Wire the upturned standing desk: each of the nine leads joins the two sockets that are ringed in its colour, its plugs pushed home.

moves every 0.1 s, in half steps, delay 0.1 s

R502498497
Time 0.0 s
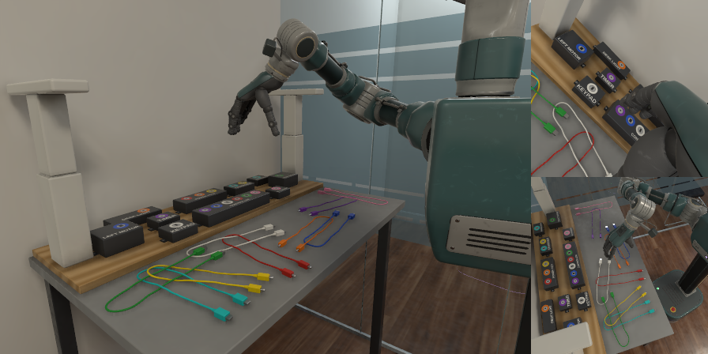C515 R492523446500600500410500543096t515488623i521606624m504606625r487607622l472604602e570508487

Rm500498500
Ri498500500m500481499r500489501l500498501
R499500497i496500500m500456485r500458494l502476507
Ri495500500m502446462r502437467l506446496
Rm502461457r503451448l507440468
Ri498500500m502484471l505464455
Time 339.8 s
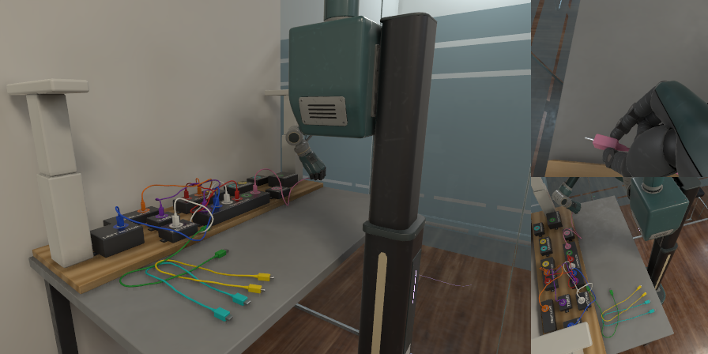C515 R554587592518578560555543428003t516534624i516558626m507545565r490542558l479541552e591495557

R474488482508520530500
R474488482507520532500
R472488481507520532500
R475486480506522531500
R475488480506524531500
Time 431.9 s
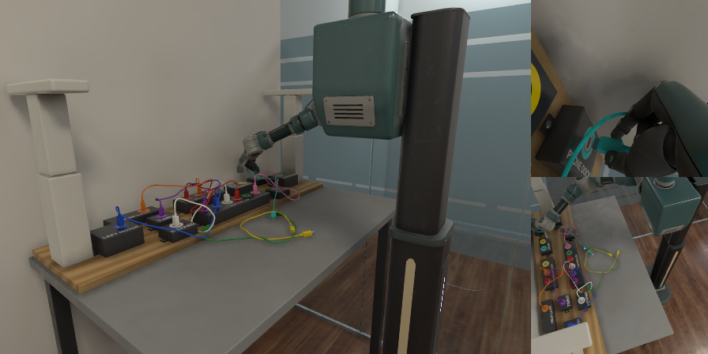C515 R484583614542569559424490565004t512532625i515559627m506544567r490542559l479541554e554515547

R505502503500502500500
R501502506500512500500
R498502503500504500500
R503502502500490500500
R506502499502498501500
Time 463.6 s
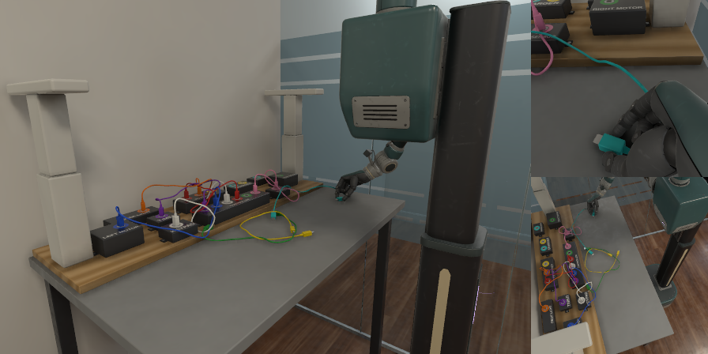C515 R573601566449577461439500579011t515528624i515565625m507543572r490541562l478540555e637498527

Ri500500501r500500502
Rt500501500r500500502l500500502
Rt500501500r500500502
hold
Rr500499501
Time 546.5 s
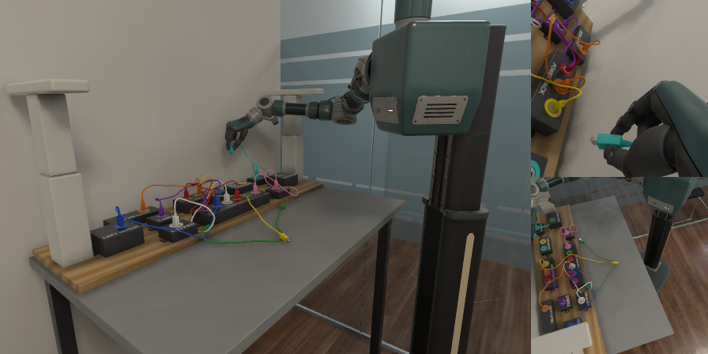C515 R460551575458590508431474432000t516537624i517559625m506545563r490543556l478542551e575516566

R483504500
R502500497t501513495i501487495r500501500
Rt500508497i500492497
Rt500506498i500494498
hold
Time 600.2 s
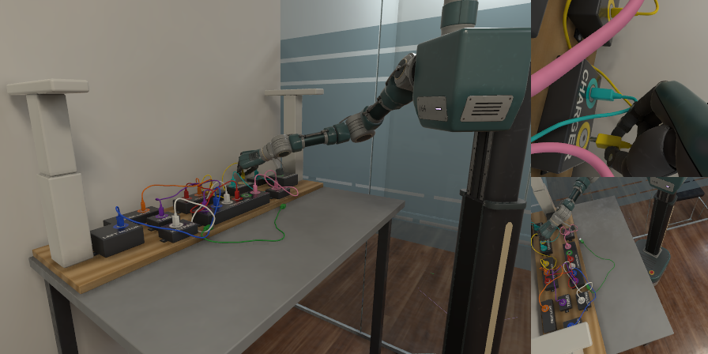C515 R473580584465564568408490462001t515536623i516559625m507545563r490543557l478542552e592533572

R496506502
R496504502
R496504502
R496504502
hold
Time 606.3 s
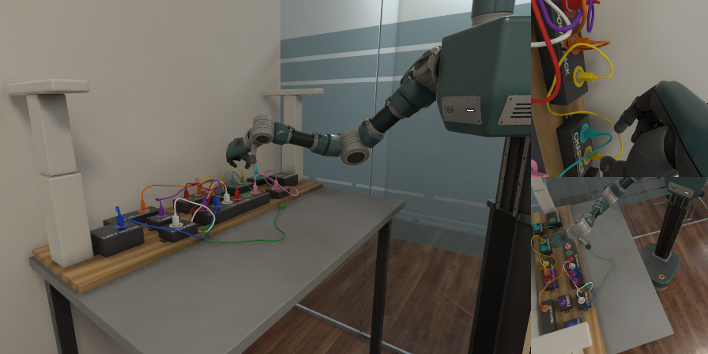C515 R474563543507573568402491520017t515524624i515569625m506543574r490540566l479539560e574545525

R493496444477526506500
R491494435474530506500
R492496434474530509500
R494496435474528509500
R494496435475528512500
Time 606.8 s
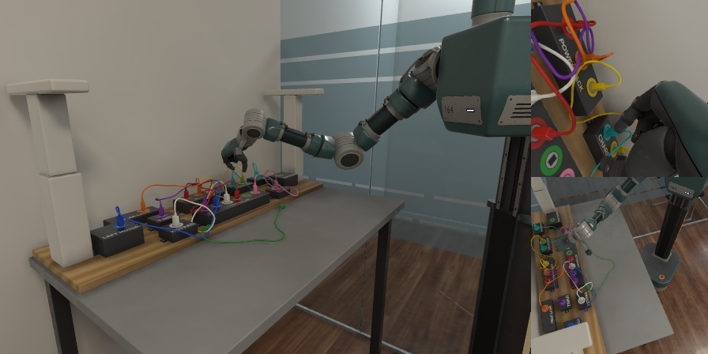C515 R473563530516585550409492541017t515524624i515569625m506543574r490540566l479539560e565547513

R494496435476530513500
R494498435476530513500
R494498435478528514500
R496496436479528517500
R497496434479530520500
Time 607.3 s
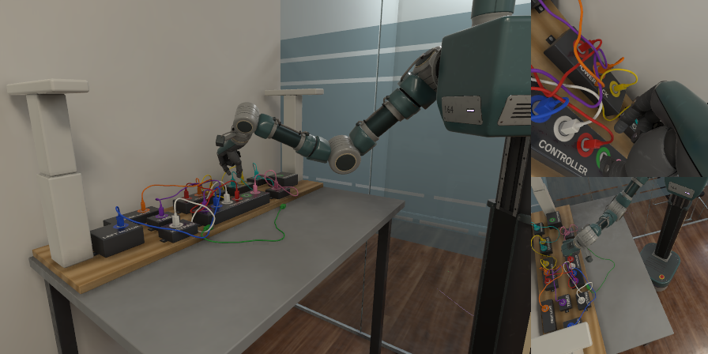C515 R470563512515595526424495565017t515524624i515569625m506543574r490540566l479539560e559548499

R497498434479530520500
R497500434482528519500
R497498434484528520500
R498498433484530523500
R498500433484530523500
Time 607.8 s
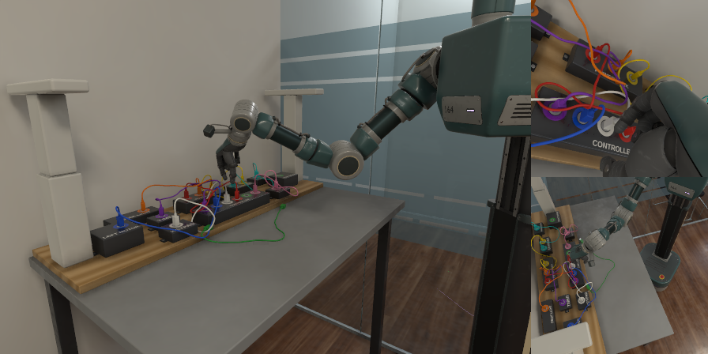C515 R468562495501600505444496583017t515524624i515569625m506543574r490540566l479539560e557549486

R500500434486528524500e504506456
R498500433488528524500
R498500433490528525500
R498508433492528526500e507504469
R498526436492528526500e508506491
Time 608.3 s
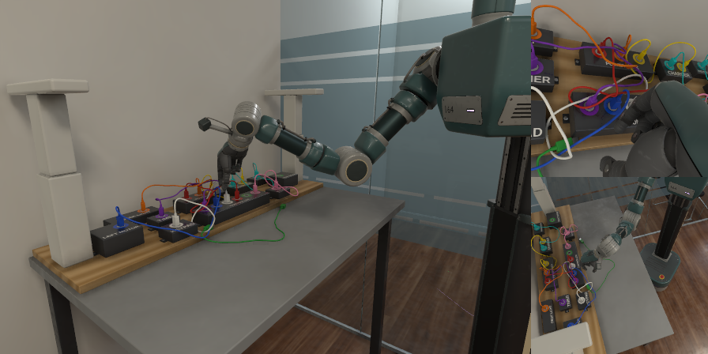C515 R466563478480598495468499595017t515524624i515569625m506543574r490540566l479539560e559551473

R499552446494524523500e511510498
R501580460495518518500e514512507
R503596475498510510500e517514507
R502600490499504504500e517514504
R503586495
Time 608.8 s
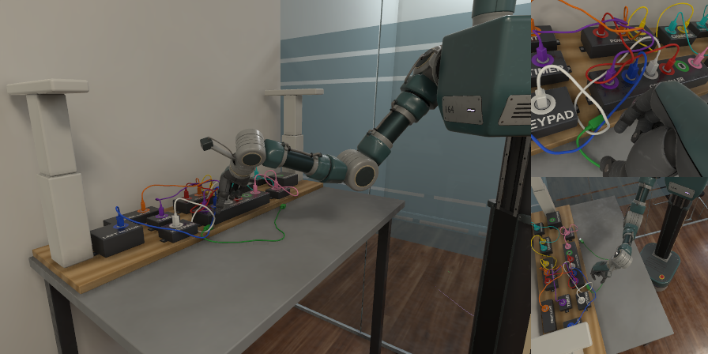C515 R465578465462592495487500599017t515524624i515569625m506543574r490540566l479539560e562554473

R504560498499500502500
R503532499
R503512499
hold
hold
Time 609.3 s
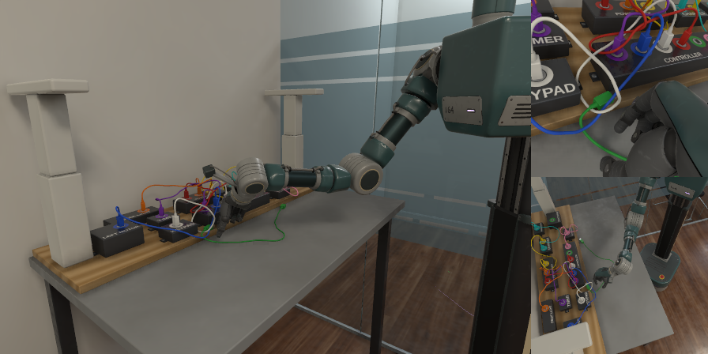C515 R465592465461592495487500599017t515524624i515569625m506543574r490540566l479539560e565556472

hold
hold
hold
R502498501
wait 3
R493520500
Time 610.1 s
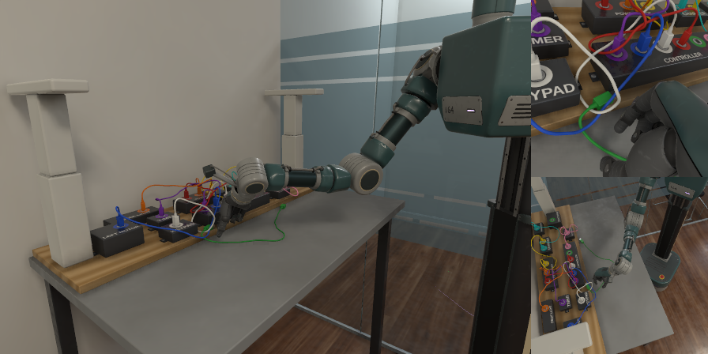C515 R465592465461592495487500599017t515524624i515569625m506543574r490540566l479539560e565556472

R484538501
R483540500
R490528498e483486503
R495516497e484488509
R497508501e489490509
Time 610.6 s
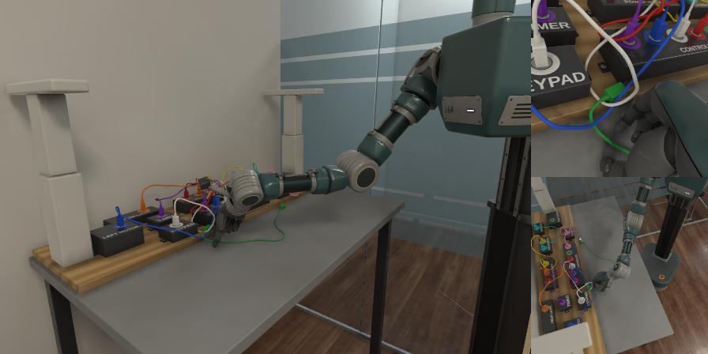C515 R461600465461592495487500599017t515524624i515569625m506543574r490540566l479539560e562554472

R502508501e492494504
Rt500501500
hold
hold
R503504499t500504500i500496500
R503500499
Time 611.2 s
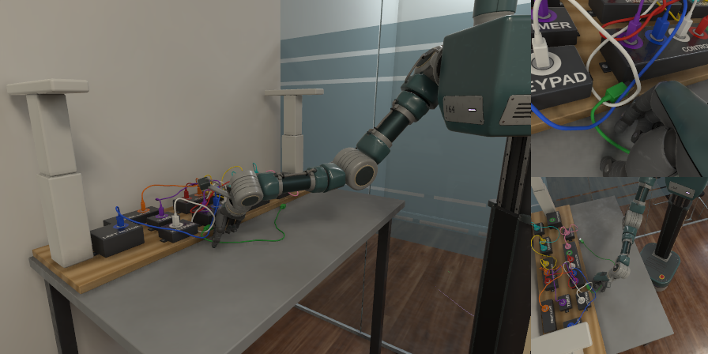C515 R461600465461592494487501599017t515524624i515569625m506543574r490540566l479539560e561553473

Rt500504500i500496500
Rt500505500i500496500
Rt499504500i500496500
Rt499505500i500496500
Rt499505500i500496500
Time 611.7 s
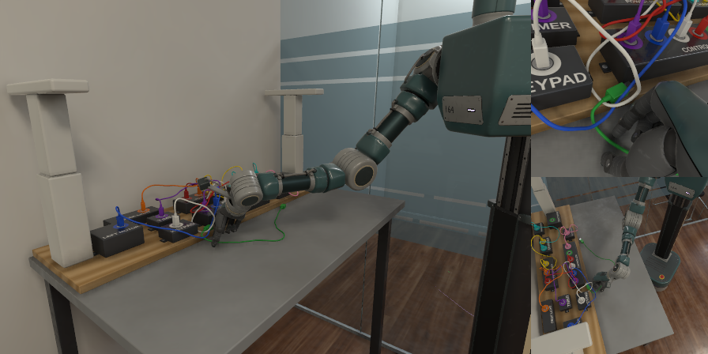C515 R461600465461592495487500599009t516529624i516563625m506543574r490540566l479539560e561553473

Rt499505500i500496500
Rt499505500i500496500
Rt499505500i500495500
Rt499506499i501495500
Rt499506499i501495500
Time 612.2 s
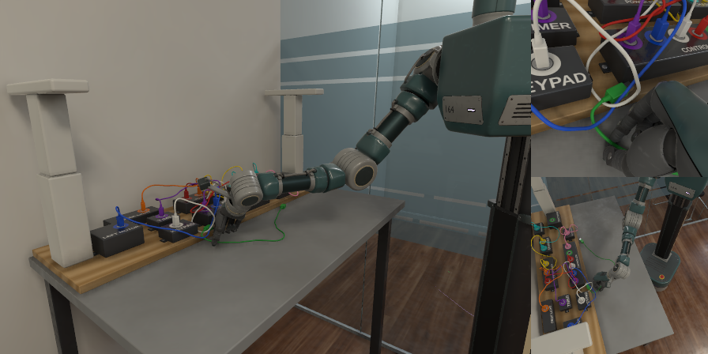C515 R461600465461592495487500599000t516536625i516556626m506543574r490540566l479539560e561553473

R505496493t499506500i501495500
R505492486i500494499
R504486473t500506499i501493498
R502484462t500508499e486488485
R499486453t500506499i501496499e477480484
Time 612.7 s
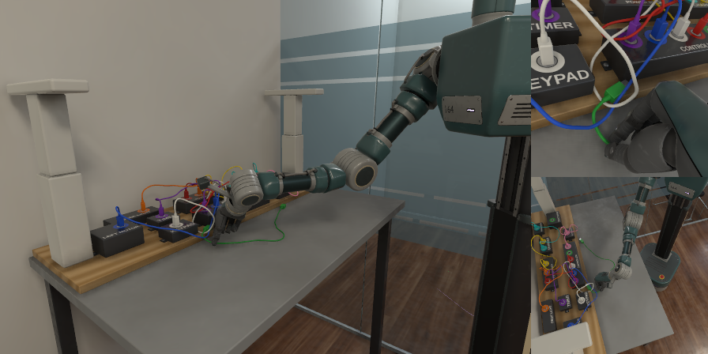C515 R461599463461592495487500599000t515539626i516553626m506543574r490540566l479539560e561553472

R495490448t500509497i501491497m500500499r500500499l500500499e472474481
R495494441t501513495i502486495m500500497r500500497l501500497e470468477
R496494439t501515494i503485494e468464473
R497496444m500500497r500500497l501501497e470464469
R499498448m500500497r500500497l501500497e476466468
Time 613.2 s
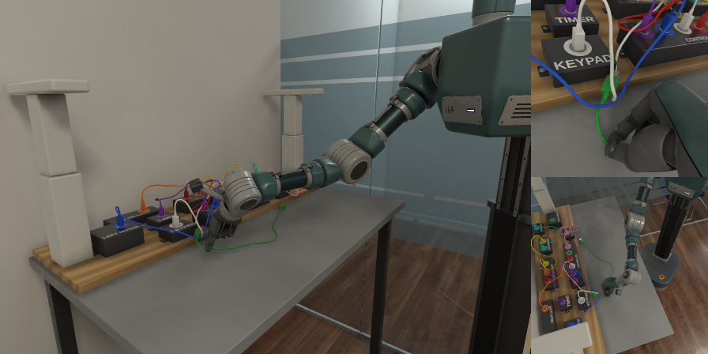C515 R460597448461592495487500599000t516540625i518552626m506543571r490540563l479539557e555547467

R500498458m500500497r500500497l500500498e481472472
R501496471m500500497r500500497l500500498e486478478
R503498485m500500497r500501497l500500498e492488487
Rt500514495m500500497l500501498
R503500499502500501500m500500497r500501498l500501498
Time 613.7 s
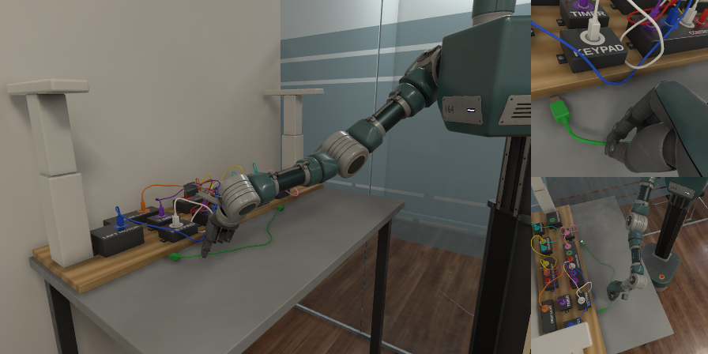C515 R459597440462592495487500599000t516541625i519551626m506544566r490540559l479539553e551541461

Rm500501498r500501498
R503498499500500500500m500501498l500501499
Rm500501499r500501499
R503498499r499501499l500501499
Rr499501499
R509498504500494500500r500501499
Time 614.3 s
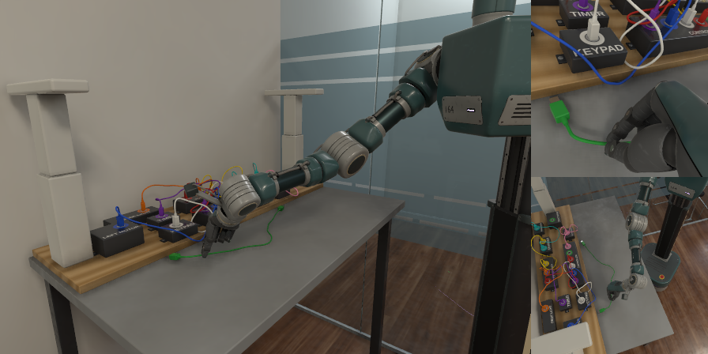C515 R459597440461592495487500599000t516541625i519551626m506545563r490542556l478541551e551541461

R521498508500488500500e512526545
R538500519500478500500r500501500e523540579
R549498524500470500500e535546597
R559500534500466500500e545546607
R563500536500462500500e552540607
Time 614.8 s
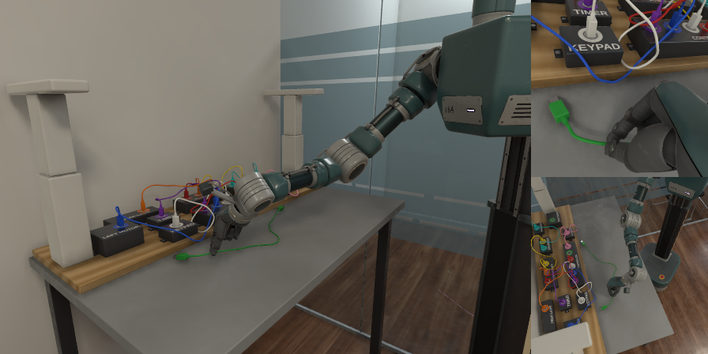C515 R466597443463592490473500596000t516541625i519551626m506545563r490543556l478542551e556549476

R564500542500462500500e560532603
R560500544500462500500
R554502545498462499500
R547506545498462499500
R537506538500464500500
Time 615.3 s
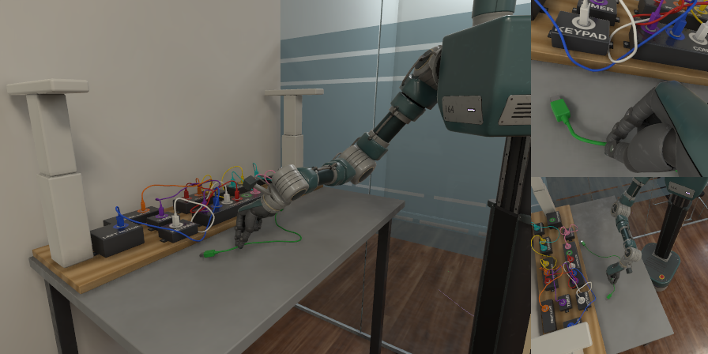C515 R482598454468592478442500582000t516541625i519551626m506545563r490543556l478542551e571556503

R530508531500466500500
R520506521500472500500
R511504512500478500500
R505500503499488502500
R503500499
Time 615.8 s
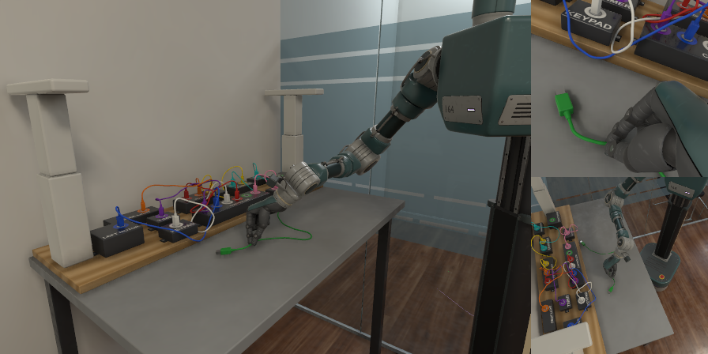C515 R489599461476592470422500563000t516541625i519551626m506545563r490543556l478542551e579552519

hold
hold
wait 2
R503500499
hold
hold
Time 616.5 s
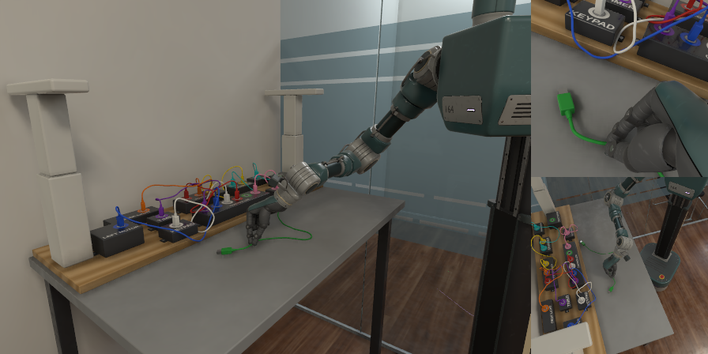C515 R489600461476592469421500561000t516541625i519551626m506545563r490543556l478542551e579552520

hold
Rt500511496i500489496r500500501l500500501
Rt499501498i499498499m500499505r500499502l500500503
Rt499489499i498511500m500501507r500499505l501498507
Rt500485500i498517500m500499509r500498505l501498504
Ri497515500m500499507l500499502
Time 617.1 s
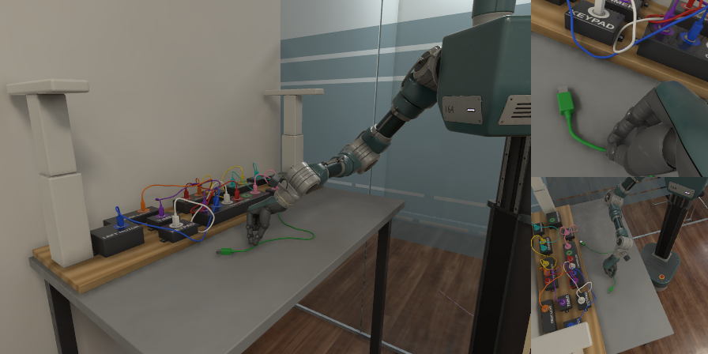C515 R489600461476592469421500561000t515539624i518553625m506544567r490542559l478541554e579552520

Rt500493500m500500502r500500502l500500502
Ri499502500m500500501r500500502
Rm500500501r500500502
Rr500500502l501500501
R501498498r500500502
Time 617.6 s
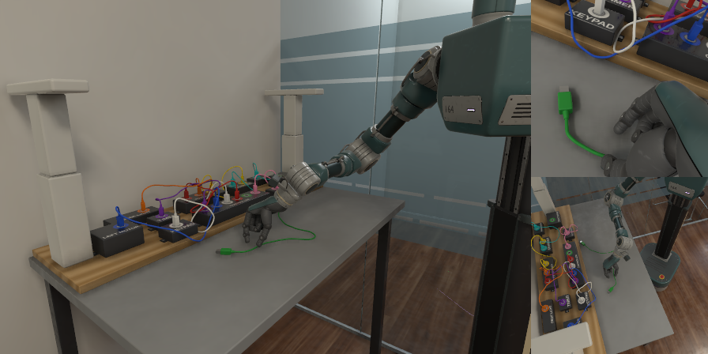C515 R489600461476592469421500561014t515526624i515568626m506544574r490541564l478540558e579552520

R501490498l500500501
R501476498r500499501l500499501
R501456498r500499501e486484512
R502436497
R505434489501506498500
R509452480502514497500
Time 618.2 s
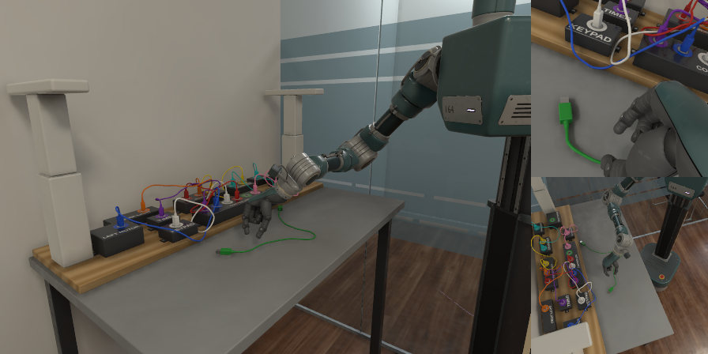C515 R489591461475592469421499561014t515526624i515568626m506544574r490540566l478539560e577550522

R514472469505522496500
R519484459506528495500
R523488453506532495500
R521488452506534495500e470516423
R522486454506534492500e470510423
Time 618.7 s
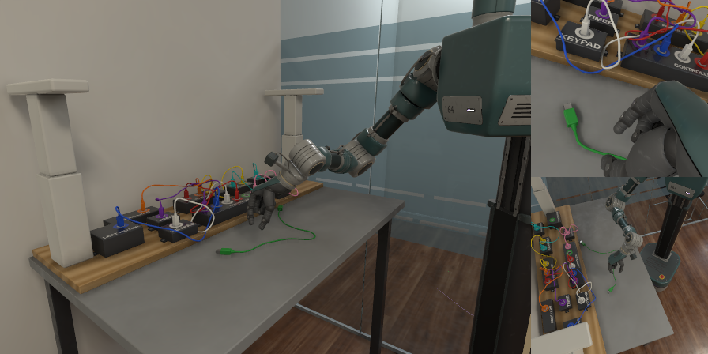C515 R493584453474594478435500576014t515526624i515568626m506544574r490540566l478539560e572553510

R520488458506532492500e474508426
R518502464503526495500e485508438
R514524476502518497500
R509536487502510497500
R505538493501504498500
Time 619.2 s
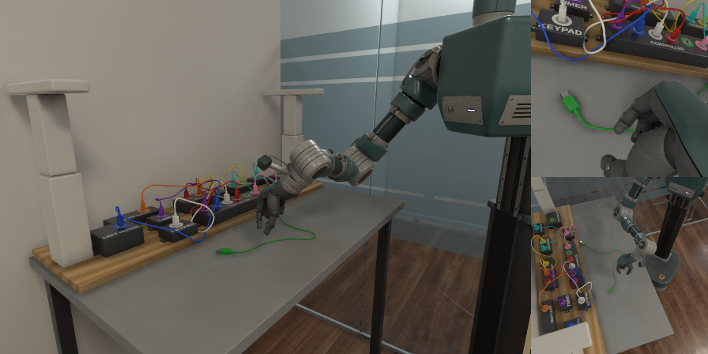C515 R497583445474596487455500589014t515526624i515568626m506544574r490540566l478539560e567556494

R502528497
hold
hold
hold
B502503497
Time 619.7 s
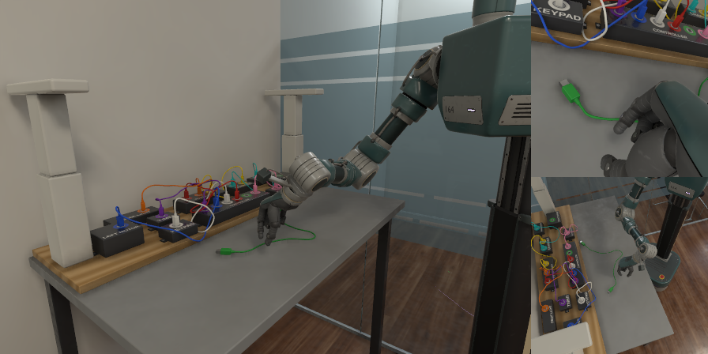C515 R497590444475596488458500591014t515526624i515568626m506544574r490540566l478539560e569558492

B507511488
B514523474
B522536461
B528545451
B532551445
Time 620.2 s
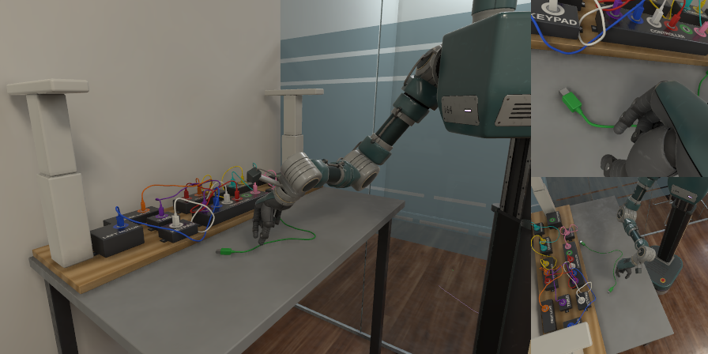C515 R494590445474596490464500593014t515526624i515568626m506544574r490540566l478539560e568557487

B534553441
B534552441
B532548445
B527541454
B520532464
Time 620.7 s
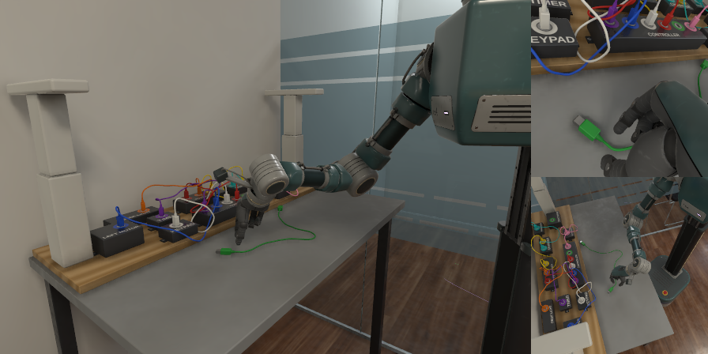C515 R479590446473596496486500599014t515526624i515568626m506544574r490540566l478539560e562557473

B512520477
B505508490
hold
R503500502
hold
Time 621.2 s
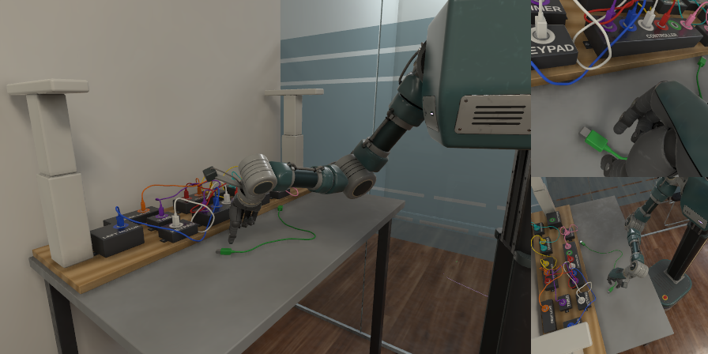C515 R476590448473596498491500600014t515526624i515568626m506544574r490540566l478539560e559558469

hold
hold
hold
hold
hold
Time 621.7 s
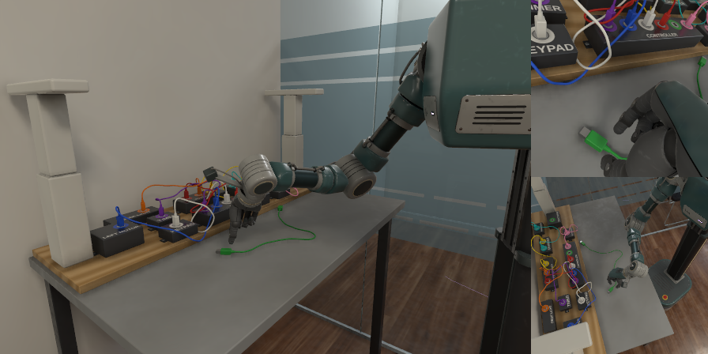C515 R476590448473596498491500600014t515526624i515568626m506544574r490540566l478539560e559558469

R502508501501504513500
R501518503500510524500
R502524504499512529500
R499522504501512530500
R499524504501512530500
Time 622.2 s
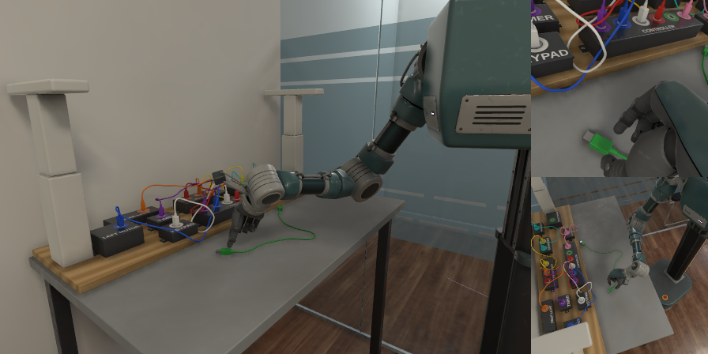C515 R475593449458591499498500600014t515526624i515568626m506544574r490540566l478539560e564560469

R499524504501514530500
R501524503501514530500
R501524498501512527500
R504526498500506517500e511506495
R502522497
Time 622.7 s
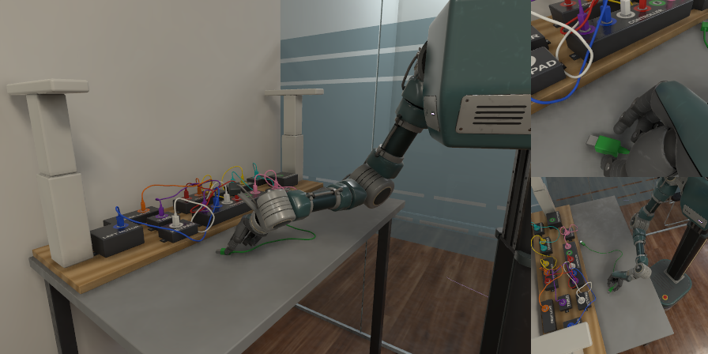C515 R474599450437577506510500600014t515526624i515568626m506544574r490540566l479539560e571564466

R501514498
hold
R501506498
Ri499500500
Rt498500501
R501504498
R501502498t497499501
Rt497499500
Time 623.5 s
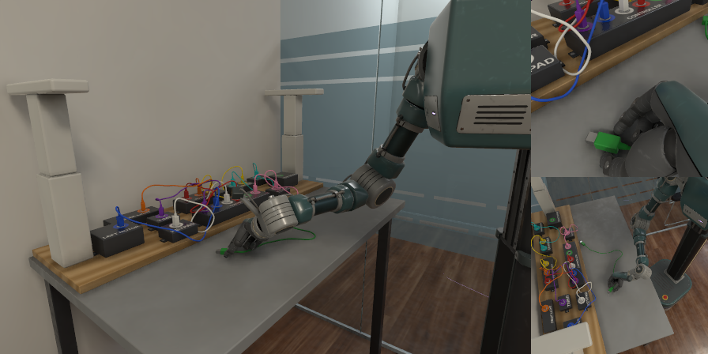C515 R474601450435576506509500600014t516527625i515568626m506544574r490540566l479539560e571564466

hold
Rt497498500
Rt496498500
Rt498503500i500497500
Rt498506500i500495500
Rt499506500i501494500
Rt499507500i501494500
Rt499507499i501494500
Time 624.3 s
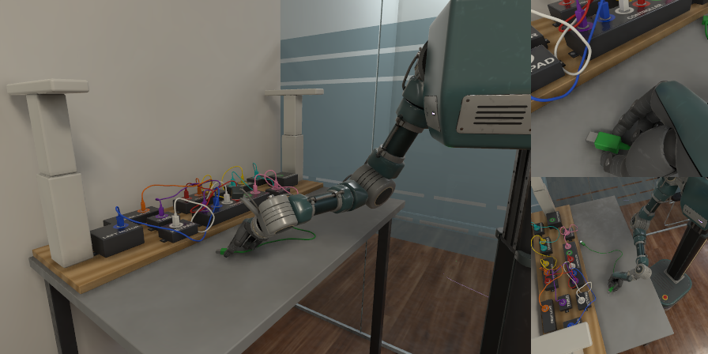C515 R474601450435576506509501600008t517530625i515563626m506544574r490540566l478539560e571564466

Rt498503499i500497500
Rt499507497i501493497m500500499r500500499l500500499
Rt499513495i501488495m500500497r500500497l501500497
R501500498t500518494i503484494
R501486498i503485495m500500497r500500497l501501497
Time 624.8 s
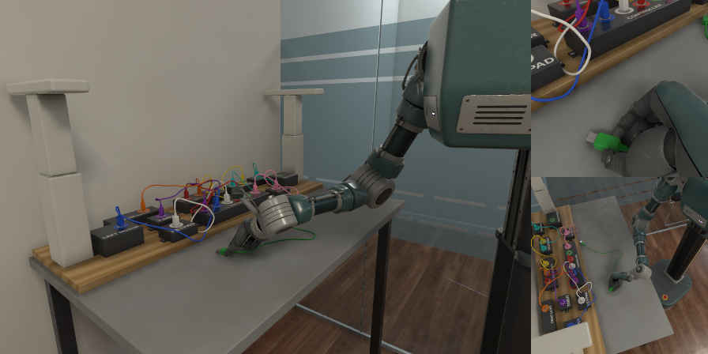C515 R474601450435576506510500600005t517532625i516560625m506544574r490540565l478539559e571564466

R503468499t500516495m500500497r500500497l501501497
R503446502501500498500t500511497i501489496m500500497r500500497
R508434510501498496500t500506499i500493498m500500497r500500497l500500498e493488524
R517436529499492487500m500500497r500501497l500500498e498482545
R526444550499488480500t501508498m500500497l500501498e509476560
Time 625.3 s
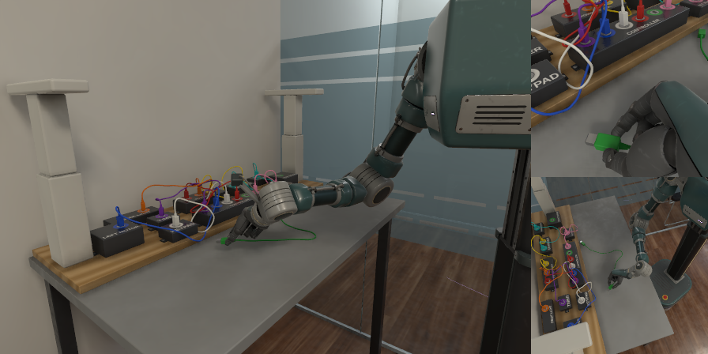C515 R475592451437577506509500600004t516533624i516560625m507544568r490540560l479540554e571563469

R532448566499484473500t501510497i501491497m500500497e517470570
R533444574499480470500t501508498i501493498m500501498r499501499l500501499e516462575
R532446576500480468500t501507498e514458575
R532450573503480468500r500501499e511454568
R526454572504478466500e507452563
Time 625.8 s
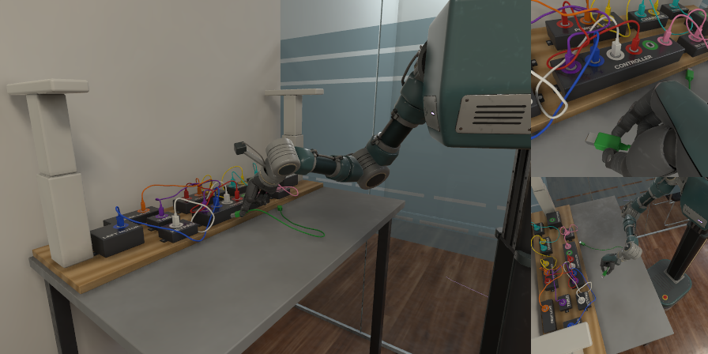C515 R483578468456590497494500600005t516533625i516561626m507545564r490541557l479541552e574554487

R523456569506478467500e504452557
R518460569506480467500e502452550
R515464566507480469500e500452546
R512468564509480470500
R510472563509480470500
